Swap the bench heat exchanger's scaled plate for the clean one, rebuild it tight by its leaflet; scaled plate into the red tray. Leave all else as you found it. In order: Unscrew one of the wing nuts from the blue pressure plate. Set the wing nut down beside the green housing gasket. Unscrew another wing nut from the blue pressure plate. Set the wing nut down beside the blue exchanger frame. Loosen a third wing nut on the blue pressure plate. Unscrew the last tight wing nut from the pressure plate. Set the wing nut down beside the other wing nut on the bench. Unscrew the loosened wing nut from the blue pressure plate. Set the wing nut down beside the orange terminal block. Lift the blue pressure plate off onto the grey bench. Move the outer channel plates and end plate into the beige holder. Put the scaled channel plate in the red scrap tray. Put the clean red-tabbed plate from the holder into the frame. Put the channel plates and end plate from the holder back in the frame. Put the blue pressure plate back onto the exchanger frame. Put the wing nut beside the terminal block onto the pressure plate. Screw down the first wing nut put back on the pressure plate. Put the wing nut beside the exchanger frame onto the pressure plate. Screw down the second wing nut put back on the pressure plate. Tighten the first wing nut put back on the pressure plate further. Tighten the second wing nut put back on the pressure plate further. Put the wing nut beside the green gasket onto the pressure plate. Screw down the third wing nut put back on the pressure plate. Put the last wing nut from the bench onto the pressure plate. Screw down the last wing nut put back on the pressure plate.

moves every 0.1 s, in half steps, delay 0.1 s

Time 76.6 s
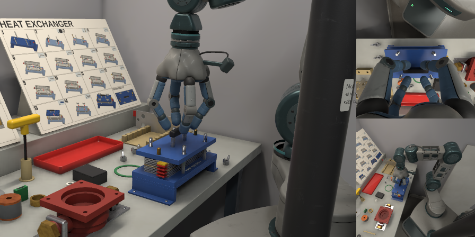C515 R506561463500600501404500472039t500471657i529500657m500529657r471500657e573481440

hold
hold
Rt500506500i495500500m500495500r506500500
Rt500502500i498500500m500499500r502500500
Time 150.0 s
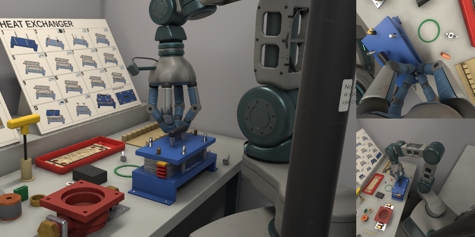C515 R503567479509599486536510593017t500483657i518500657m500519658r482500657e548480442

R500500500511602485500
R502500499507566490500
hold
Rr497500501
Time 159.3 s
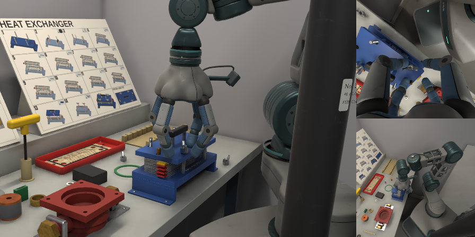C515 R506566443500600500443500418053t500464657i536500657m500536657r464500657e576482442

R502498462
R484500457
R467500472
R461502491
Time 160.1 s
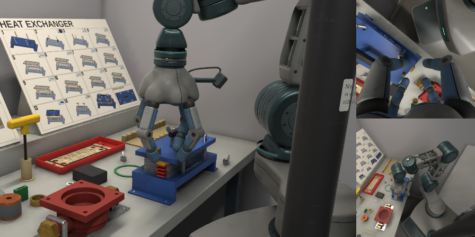C515 R499566438500600500442500418051t500466657i536500657m500536657r464500657e568481443

R529500536
R542498514t500496501
R544498485t500495501
R535500467t500495501
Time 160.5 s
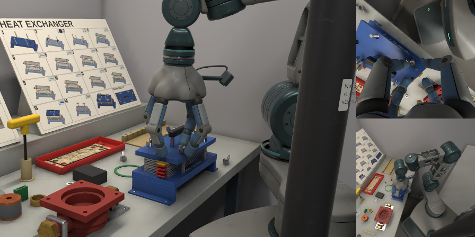C515 R504566444500600500443500418051t500467657i536500657m500536657r464500657e573482442

R514502455t500497501
R491502454
R472500469t500502500
R463500487t500504499
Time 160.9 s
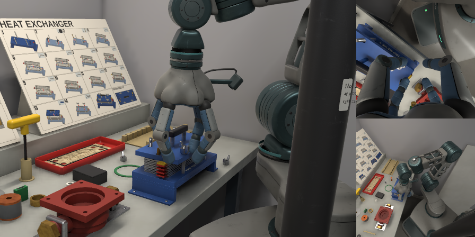C515 R506566435500600501443501418058t500459659i536500657m500536657r464500657e576483445

R464502509t500505499
R467504526t500506498
R482504543
R498502551
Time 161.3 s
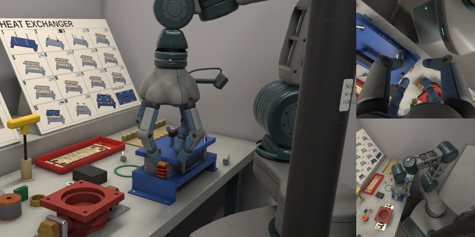C515 R499566437501600500442500418052t500466657i536500657m500536657r464500657e568481443

R524500542
R539500523t500496501
R545500497t500495502
R541500475t500495502
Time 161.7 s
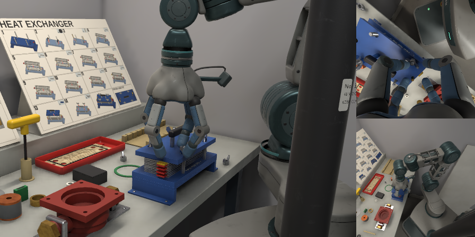C515 R503566444500600500443500418050t500467656i536500657m500536657r464500657e572481442

R522500459t500496501
R500500453t500499500
R479500461
R469500478t500503499
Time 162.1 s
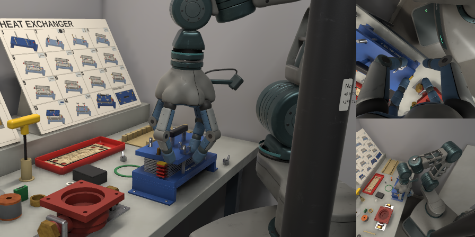C515 R506566436500600501442500418058t500460658i536500657m500536657r464500657e576483444

R463502500t500505499
R464504519
R476504538t500505499
R489502550
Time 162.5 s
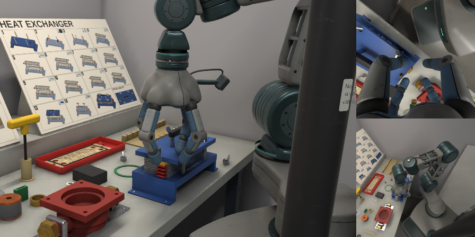C515 R500567437501600500442501418053t500464657i536500657m500536657r464500657e569481443

R512500546t500501500
R532500534t500498501
R544500510t500496501
R544500492t500494502
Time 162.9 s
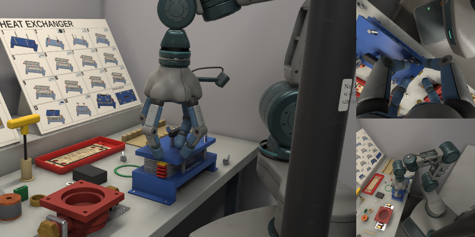C515 R502567444500600500443500418048t500469656i536500657m500536657r464500657e571481442

R530500498t500494502
R515500511t500495501
R502500513
Rt500500499
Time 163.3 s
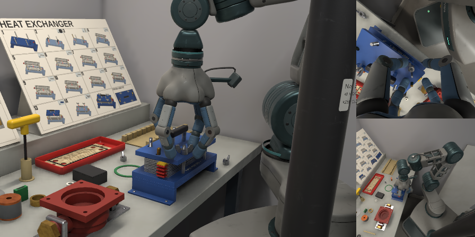C515 R507567445500600500443500418055t500462658i536500657m500536657r464500657e577482442

Rt500502500
Rt500502500
R500500500501500502500t500505500i495500500m500495500r505500500
R504500502509500506500t500506500
R509500506517500510500t500511500i490500500m500490500r510500500
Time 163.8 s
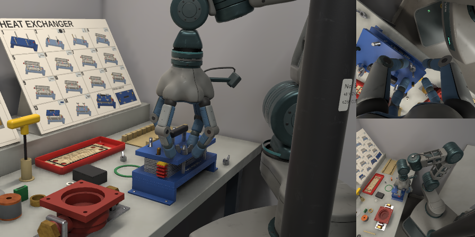C515 R507567445499600501442500418049t500466658i534500657m500534657r466500657e577482442

R510500507518500511500t500503499i497500499m500497499r503500499e529506526
R508500507518500511500t500505498i492500497m500492497r509500497e522500526
R505498504t500505500i491500500m500491500r509500500e512498516
R503498500505500504500t500510501i491500501m500491501r510500501e504498505
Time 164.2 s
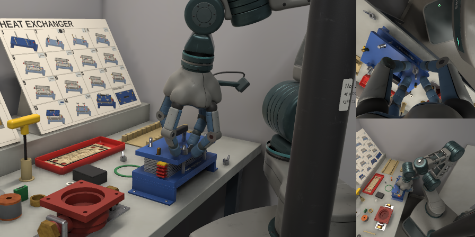C515 R509567447491599514442506419035t500473656i526500656m500527656r474500656e582483447

Rt500506501i495500502m500495502r504500502
R500500500t500503499i497500499m500497499r504500499
Rt500502500i498500500m500497500r502500500
R499500498498508501500t500504499i496500498m500496498r505500498
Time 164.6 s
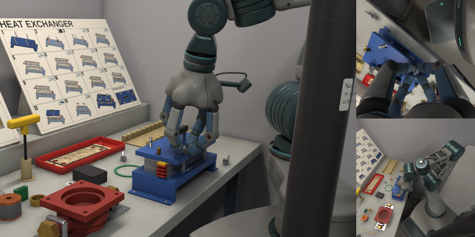C515 R509566447490598515442506419020t500480657i519500657m500519657r481500657e583483447

R500500500495544506500t500506498i492500497m500492497r508500497
R500502500491582512500i493500497
R500502500491604514500t500502499i499500499m500497499r502500499
R500500500489608515500t500503499i499500500m500496499r501500500e500496493
